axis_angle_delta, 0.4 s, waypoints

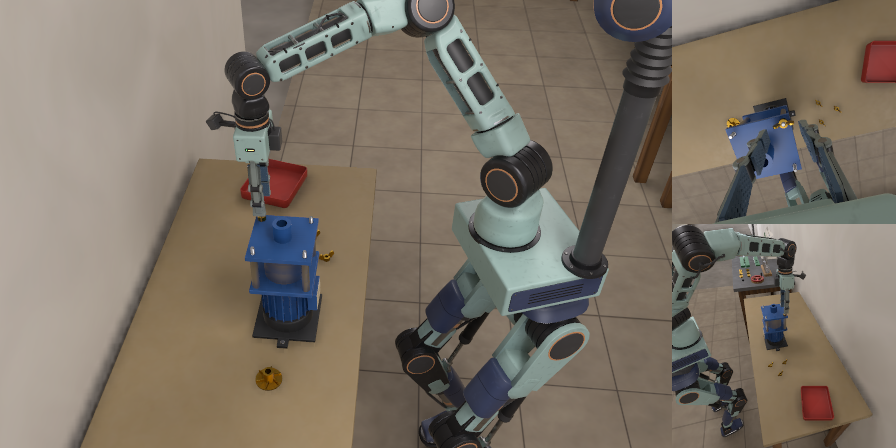R 518 -138 305, -2 0 -100, -32 -95 1, 53. Base. Camera 649 969 1212, -19 -72 -66, -97 25 0

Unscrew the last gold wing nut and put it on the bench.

position: 0.3 0.1 -3.5; rotation: -0.22 -0.42 -0.88 1.2; gripper: 2.9
base: 0.0 0.0 0.0
